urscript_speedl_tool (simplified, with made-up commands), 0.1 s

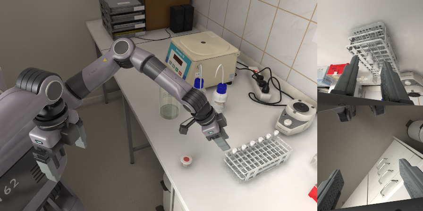R -216 464 366, 0 100 0, 37 0 93, 94. L 227 629 568, 57 82 -6, 11 0 99, 38. Camera 778, 0 64 77, 100 0 0

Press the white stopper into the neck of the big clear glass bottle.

right: speedl(in_tool([0.000, 0.000, 0.000, 0.00, 0.00, 0.00]), a=5)
right: rq_move(0)
left: speedl(in_tool([0.213, 0.002, -0.097, 0.00, 0.00, 0.00]), a=5)
left: rq_move(65)
